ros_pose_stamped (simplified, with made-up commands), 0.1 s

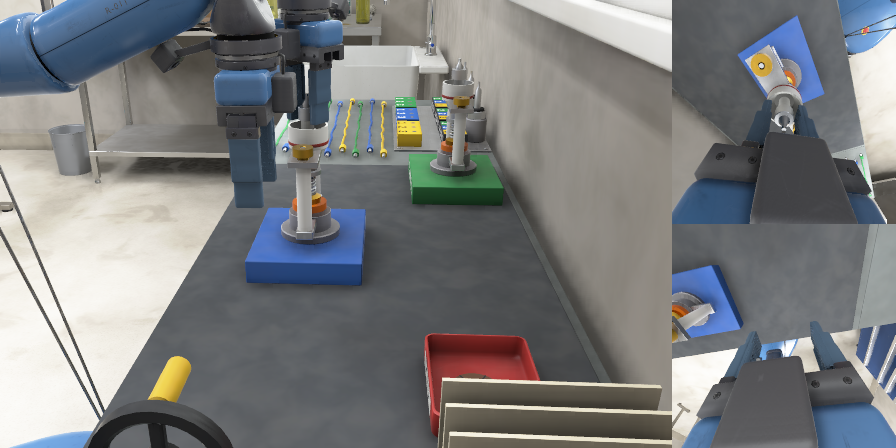R 578 -232 1056, 1 0 -100, -1 -100 0, 72. L 610 2 1077, 0 0 -100, -78 62 0, 35. Base. Camera 705 -886 1288, -6 92 -39, 100 6 -1
right_pose: {position: {x: 0.5782, y: -0.2321, z: 1.0560}, orientation: {x: 1.000, y: -0.005, z: 0.007, w: 0.002}}
right_gripper: {position: 0.0720}
left_pose: {position: {x: 0.6096, y: 0.0021, z: 1.0766}, orientation: {x: -0.433, y: 0.901, z: -0.001, w: 0.001}}
left_gripper: {position: 0.0348}
base: {forward: 0.0000, left: 0.0000, turn_left: 0.000}

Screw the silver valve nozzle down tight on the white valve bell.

right_pose: {position: {x: 0.5781, y: -0.2322, z: 1.0561}, orientation: {x: 1.000, y: -0.005, z: 0.007, w: 0.002}}
left_pose: {position: {x: 0.6094, y: 0.0023, z: 1.0767}, orientation: {x: -0.645, y: 0.764, z: 0.000, w: 0.001}}
base: {forward: -0.0001, left: -0.0001, turn_left: 0.000}
